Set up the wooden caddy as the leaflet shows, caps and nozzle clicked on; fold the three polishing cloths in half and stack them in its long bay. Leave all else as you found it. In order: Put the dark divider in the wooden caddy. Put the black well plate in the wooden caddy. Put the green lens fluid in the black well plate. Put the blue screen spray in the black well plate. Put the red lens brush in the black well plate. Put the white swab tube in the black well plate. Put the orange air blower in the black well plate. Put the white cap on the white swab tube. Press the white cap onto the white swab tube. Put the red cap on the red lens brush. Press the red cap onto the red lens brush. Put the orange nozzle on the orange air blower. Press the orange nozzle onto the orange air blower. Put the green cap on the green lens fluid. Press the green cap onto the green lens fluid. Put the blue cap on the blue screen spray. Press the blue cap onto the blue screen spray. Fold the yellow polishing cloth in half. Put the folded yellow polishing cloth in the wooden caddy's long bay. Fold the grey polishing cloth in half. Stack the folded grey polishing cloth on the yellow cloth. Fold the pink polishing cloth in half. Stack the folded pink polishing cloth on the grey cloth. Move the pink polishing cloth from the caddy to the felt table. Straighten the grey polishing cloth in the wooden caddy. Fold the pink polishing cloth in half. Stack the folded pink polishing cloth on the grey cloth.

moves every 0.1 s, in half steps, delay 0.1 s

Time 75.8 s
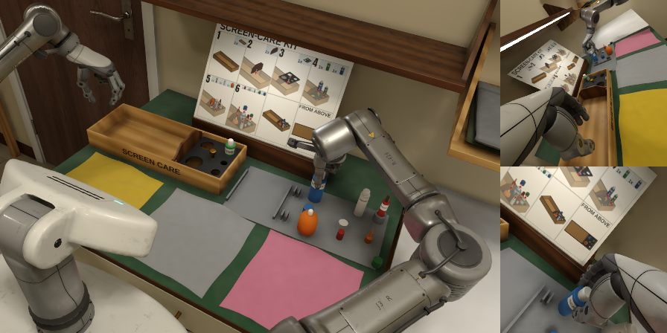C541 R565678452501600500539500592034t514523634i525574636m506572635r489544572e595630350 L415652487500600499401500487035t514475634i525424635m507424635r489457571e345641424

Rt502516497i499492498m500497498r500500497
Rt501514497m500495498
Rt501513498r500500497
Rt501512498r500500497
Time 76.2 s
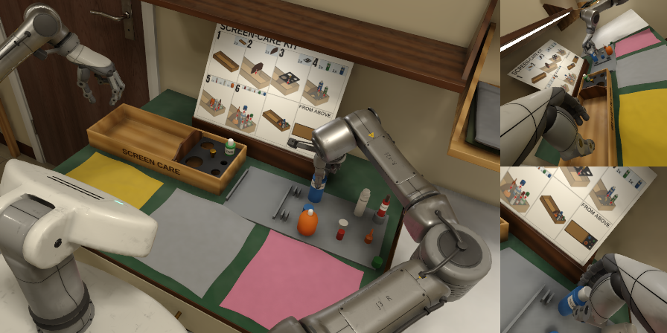C541 R565678452501600500539500592031t514526634i526573635m507573635r489544569e595630350 L415652487500600499401500487035t514475634i525424635m507424635r489457571e345641424

Rt501513497i499492498r500500497
Rt501513497i499491498r500500497
R500496496t501514497m499495498r500501497
R500482496t501514497r500501497
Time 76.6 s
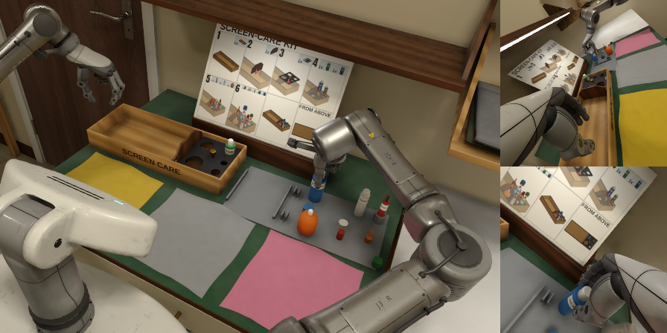C541 R565678452501600500539500592031t515526634i526573635m507573635r489544565e595630350 L415652487500600499401500487035t514475634i525424635m507424635r489457571e345641424

R499466494t501514497m500494498r500501497
R498448492t501515497r500501497
R498436490t501516496i499490497
R498426492t501517496m500494498r500501499
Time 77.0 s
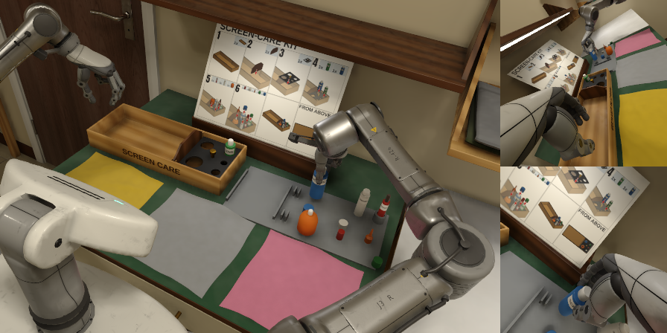C541 R564670451500600500539500592031t515526634i526573635m507573635r489545561e595626349 L415652487500600499401500487035t514475634i525424635m507424635r489457571e345641424

R497424493t502517496
R488430497t502517496i498490498
R474444505t502517496
R457464517t502517496
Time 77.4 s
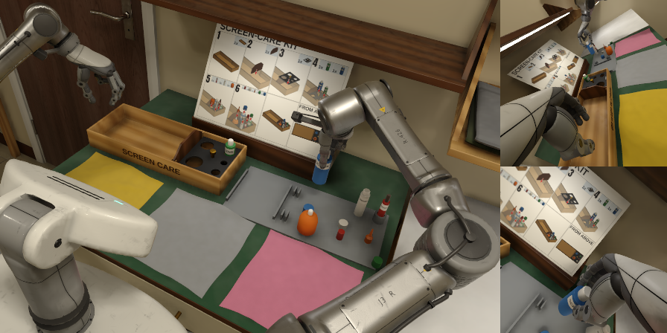C541 R562656450500600500539500592031t515526634i526573635m507573635r489546561e592619351 L415652487500600499401500487035t514475634i525424635m507424635r489457571e345641424

R442482527t502517496
R433494531t502517496
R432496533t502517496
R432496533t502517496
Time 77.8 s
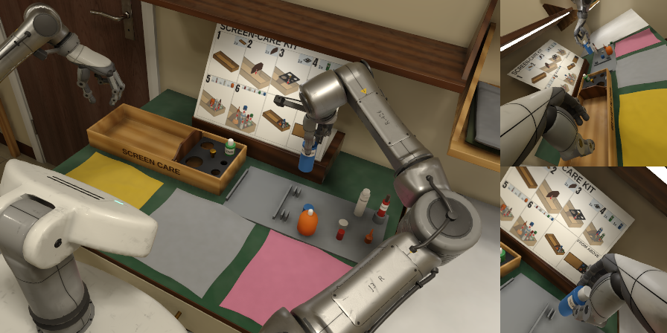C541 R552652455500600500539500592031t515526634i526573636m507573635r489546561e587617358 L415652487500600499401500487035t514475634i525424635m507424635r489457571e345641424

R430496534
R432496533
R432496533
R432496533
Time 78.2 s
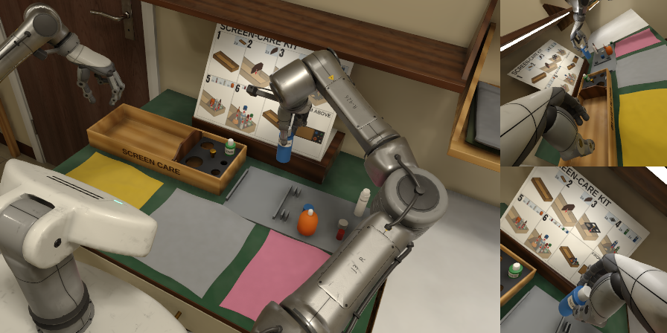C541 R536652464501600500539500592031t515526634i526573636m507573635r489546561e574615371 L415652487500600499401500487035t514475634i525424635m507424635r489457571e345641424

R431496532
R431494532
R432494533
R432494533
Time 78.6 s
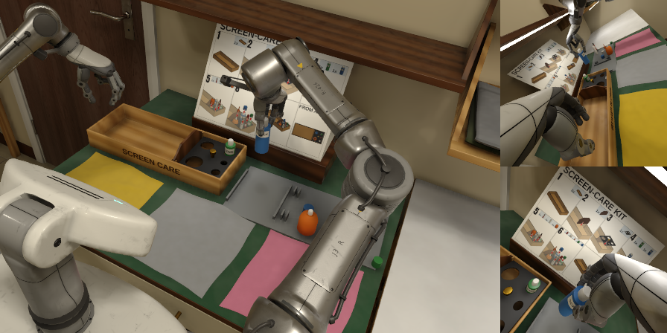C541 R521651472500600500539500592031t515526634i526573636m507573635r489546561e562614380 L415652487500600499401500487035t514475634i525424635m507424635r489457571e345641424

R434496533
R432496533
R432496533
R431496532
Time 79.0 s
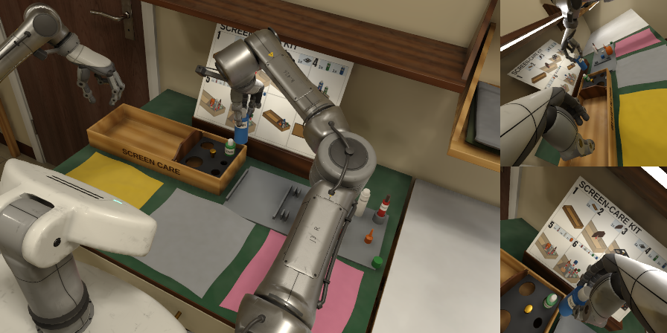C541 R506651480500600499539500592031t515526634i526573636m507573635r489546561e547613388 L415652487500600499401500487035t514475634i525424635m507424635r489457571e345641424

R431496532
R434498533
R439502530
R453518522
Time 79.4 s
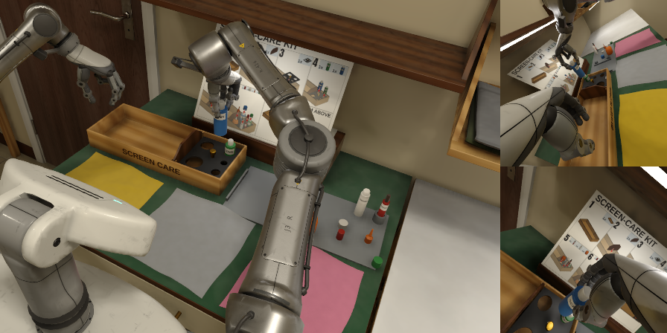C541 R494651486500600499539500592031t515526634i526573636m507573635r489546561e534613392 L415652487500600499401500487035t514475634i525424635m507424635r489457571e345641424

R471536513
R489550505
R497552499
R500544496e505536506
